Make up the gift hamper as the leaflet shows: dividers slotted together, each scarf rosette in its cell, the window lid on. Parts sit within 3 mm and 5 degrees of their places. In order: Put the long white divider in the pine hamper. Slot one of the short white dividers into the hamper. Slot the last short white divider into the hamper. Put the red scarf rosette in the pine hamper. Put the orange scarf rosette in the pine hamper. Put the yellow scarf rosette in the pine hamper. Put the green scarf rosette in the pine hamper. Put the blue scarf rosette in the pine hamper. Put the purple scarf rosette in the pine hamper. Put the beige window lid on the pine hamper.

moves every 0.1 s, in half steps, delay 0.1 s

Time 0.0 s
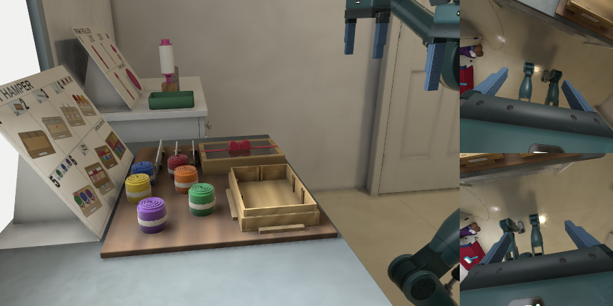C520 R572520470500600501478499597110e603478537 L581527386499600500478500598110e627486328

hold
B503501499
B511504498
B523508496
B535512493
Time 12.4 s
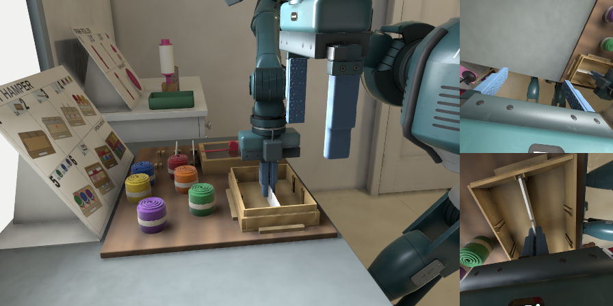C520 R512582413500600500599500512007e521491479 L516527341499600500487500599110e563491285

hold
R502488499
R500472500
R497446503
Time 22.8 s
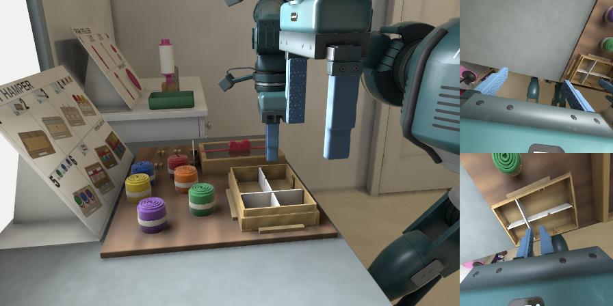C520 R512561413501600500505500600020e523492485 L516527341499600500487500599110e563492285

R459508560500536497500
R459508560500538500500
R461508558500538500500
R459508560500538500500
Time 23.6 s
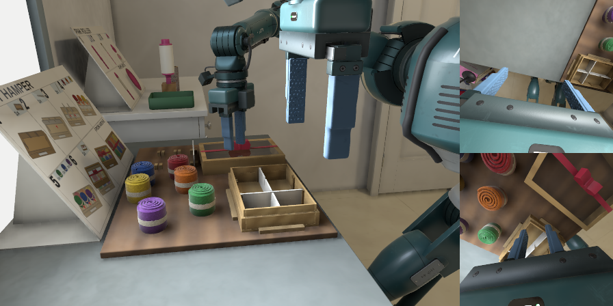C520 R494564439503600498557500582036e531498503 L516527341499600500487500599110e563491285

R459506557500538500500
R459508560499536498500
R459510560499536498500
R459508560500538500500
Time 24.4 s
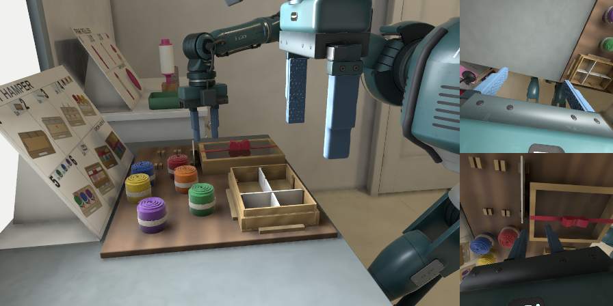C520 R477567465503600495592500539036e536503511 L516527341499600500487500599110e563491285

R462508554500534500500
R467506547498530501500
R476504534498522501500
R486502520500514500500
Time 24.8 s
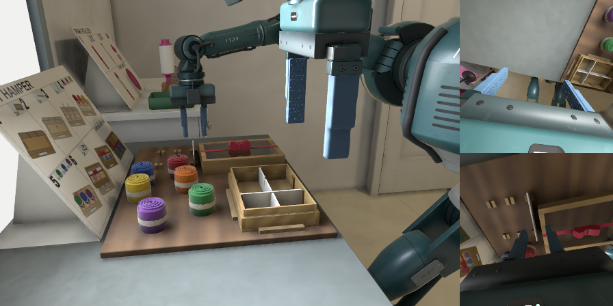C520 R469569475501600493599500516036e536504512 L516527341499600500487500599110e563491285

hold
R498500501
hold
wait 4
R501508492503500500473
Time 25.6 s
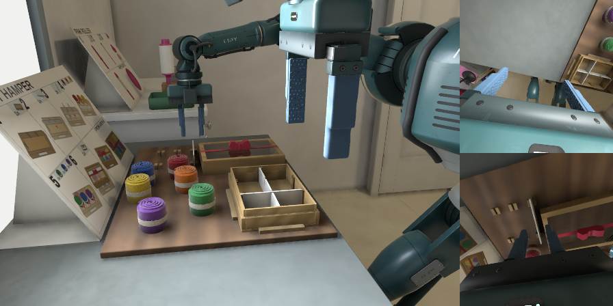C520 R468569477501600494599500512036e536505512 L516527341499600500487500599110e563491285

R502514485506500500500
R501518480507500502500
R501518480507500502500
R502518485506500500500
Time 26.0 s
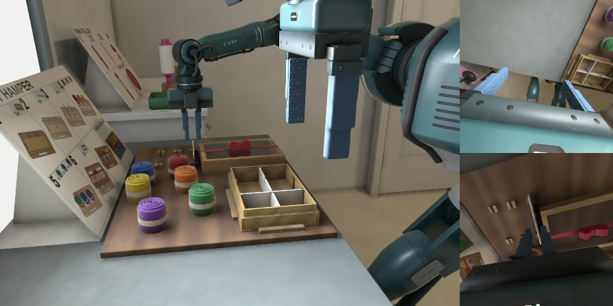C520 R468571474500600497599500512014e535505510 L516527341499600500487500599110e563491285

R502518487
R502520493503500500500
R500520497
R500520500
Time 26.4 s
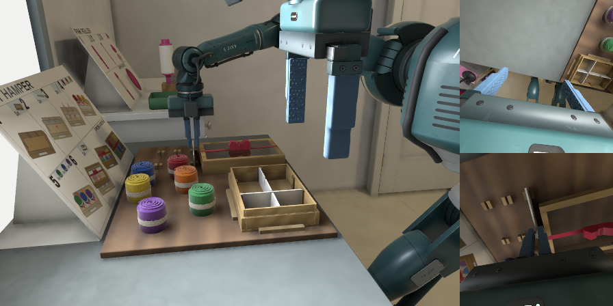C520 R469575472500600500599500512008e533505509 L516527341499600500487500599110e563491285

R498522501
R498526501e497502497
R500526500500500500492
R500514500
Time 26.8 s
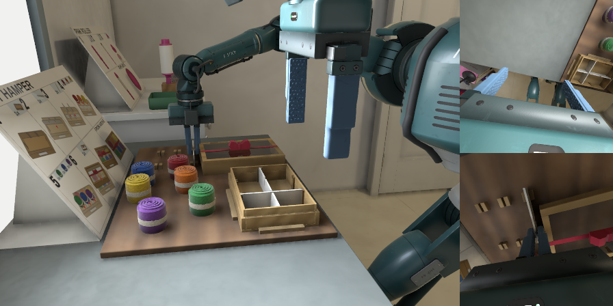C520 R469580472500600500599500512008e532507508 L516527341499600500487500599110e563491285

R501506502
hold
R500504500
hold
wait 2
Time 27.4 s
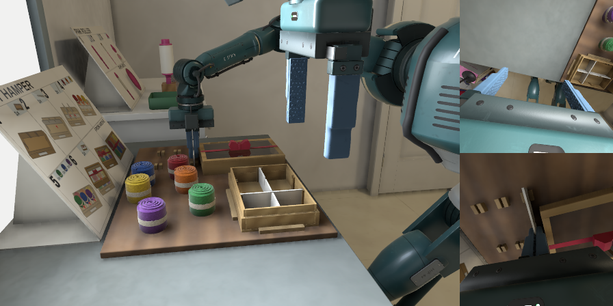C520 R469582472500600500599500512002e532507508 L516527341499600500487500599110e563491285

hold
R501484502
R501462502
R502430499
R506412495500496500500
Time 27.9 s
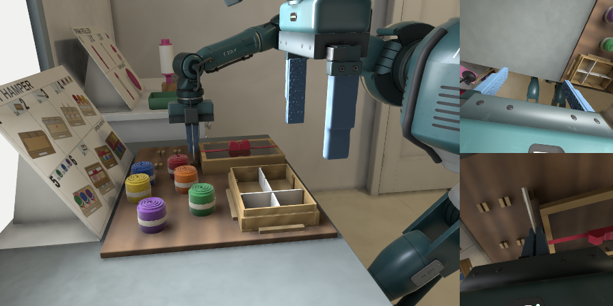C520 R469577472500600500599500512002e532506508 L516527341499600500487500599110e563491285

R517418483500484500500
R527440471500474500500
R534468463500466500500
R537492457500462500500e506488500
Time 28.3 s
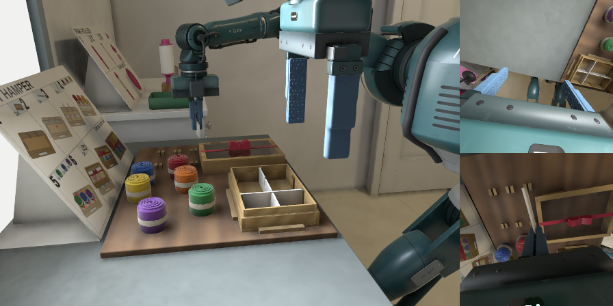C520 R473561467499600500597501525002e535500509 L516527341499600500487500599110e563491285

R540504457499462498500
R538506459499464498500
R538506459500462500500
R537506457500462500500
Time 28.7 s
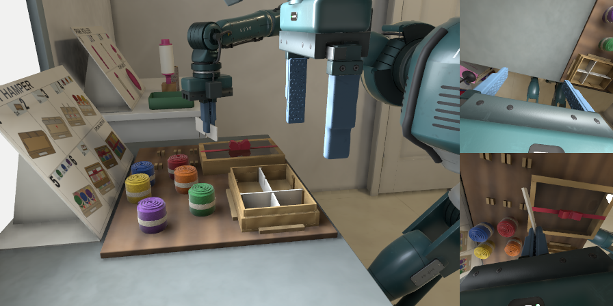C520 R481562458500600500586500551002e536499510 L516527341499600500487500599110e563491285

R540506457500462500500
R537506460500464500500
R537504460500464500500
R538504459500462500500e494492490
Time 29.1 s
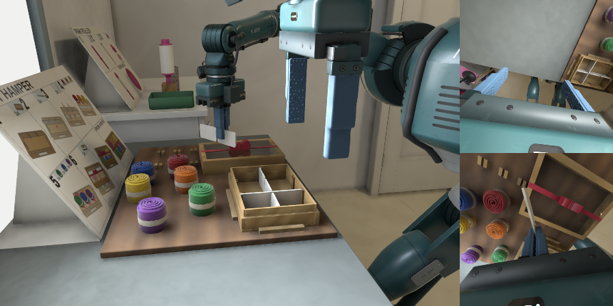C520 R489563449500600500568500573002e535499509 L516527341499600500487500599110e563491285

R540504457500462500500e491488484
R538504459500464500500
R538506459500464500500
R538506459499462498500
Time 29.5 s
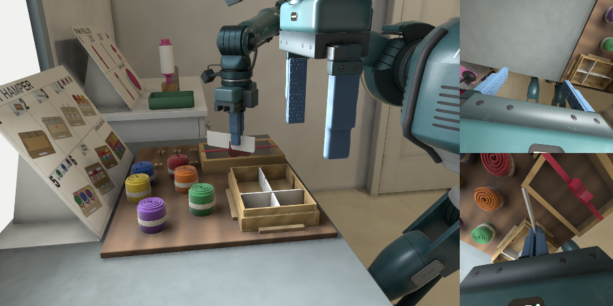C520 R498564440499600500545500589002e534497506 L516527341499600500487500599110e563491285

R538506459499462498500
R538504459500462500500
R538504459500462500500
R538506459500464500500
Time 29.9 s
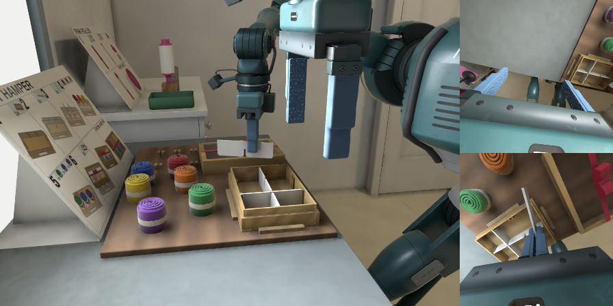C520 R506565431500600500517500598002e531497502 L516527341499600500487500599110e563491285

R537506460500466500500e485490471
R532504464500468500500e486490472
R523502475500476500500e490494479
R515502484499484498500
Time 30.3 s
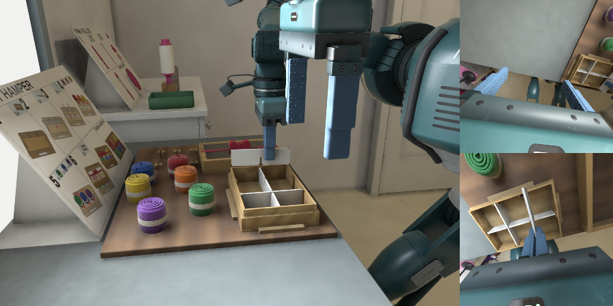C520 R514566423500600500493499600002e527495496 L516527341499600500487500599110e563492285

R508500491
hold
hold
hold
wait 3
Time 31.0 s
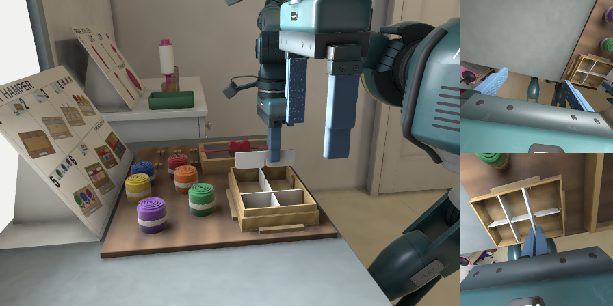C520 R515566421500600500488500599002e526495494 L516527341499600500487500599110e563491285

R498514501
R498528501
R500530500
R500524500
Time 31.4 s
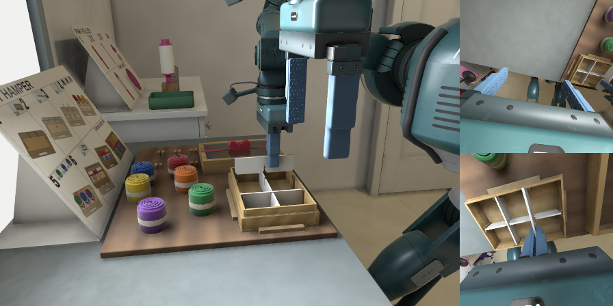C520 R515570421500600500488500599002e525496494 L516527341499600500487500599110e563491285

R500524500
R500528500
R500534500
R500538500
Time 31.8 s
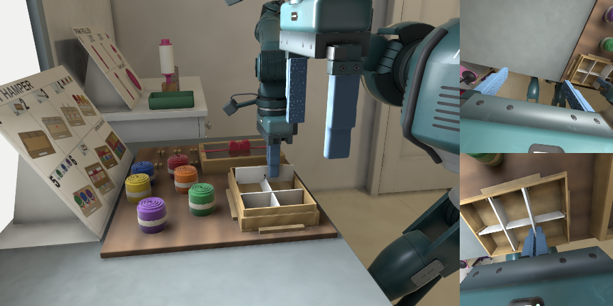C520 R515575421500600500488500599002e524499494 L516527341499600500487500599110e563491285

R500532500
R500520500
R500510500
hold
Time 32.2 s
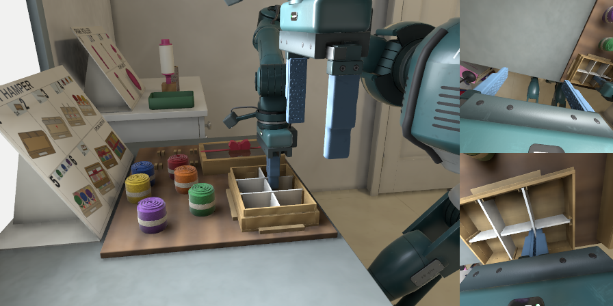C520 R515581421501600500488500599002e523502493 L516527341499600500487500599110e563491285

R500504500500500503500
hold
hold
R500500500500500500500
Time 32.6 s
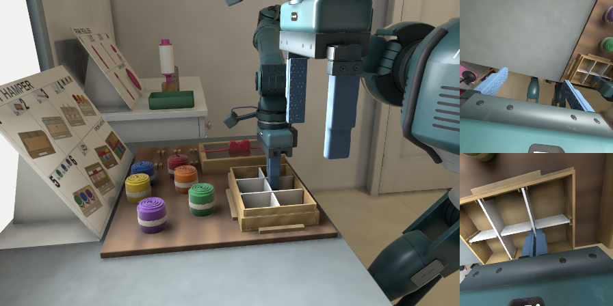C520 R515581421500600500488500599002e523502493 L516527341499600500487500599110e563491285

hold
hold
hold
R500500500500500500512
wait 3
